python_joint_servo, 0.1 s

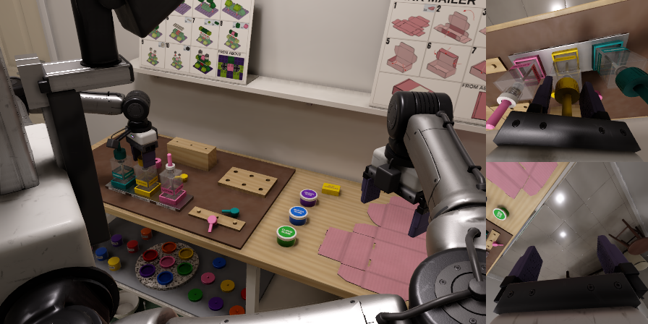R joints 108 36 -92 89 104 -98 54, 560 -187 327, 0 0 -100, 0 -100 0, 94. L joints 78 99 -86 120 88 -82 -145, 326 519 137, 0 0 -100, -23 97 0, 47. Torso joints 339. Base. Camera 70 -513 728, 44 74 -51, 87 -50 1
right.servo_j([1.883, 0.626, -1.612, 1.553, 1.822, -1.716, 0.940])
right.gripper.move(0.094)
left.servo_j([1.359, 1.724, -1.499, 2.097, 1.530, -1.437, -2.528])
left.gripper.move(0.047)
torso.move(0.339)
base.move(0.000, 0.000, 0.000)

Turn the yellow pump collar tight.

right.servo_j([1.885, 0.627, -1.616, 1.554, 1.823, -1.713, 0.940])
left.servo_j([1.386, 1.724, -1.523, 2.097, 1.528, -1.441, -2.075])
left.gripper.move(0.048)
